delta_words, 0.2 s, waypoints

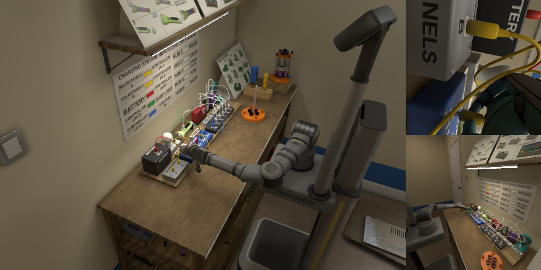R -75 935 1126, 15 59 79, -94 -15 29, 1, tips 13 28 90, 16 46 91, 5 38 53. Base. Camera 1002, 0 60 80, 100 0 0

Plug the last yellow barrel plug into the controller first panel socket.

R right 1 down 5 tipaway 0 close 1t505523485i505480484m500500500 B500500500
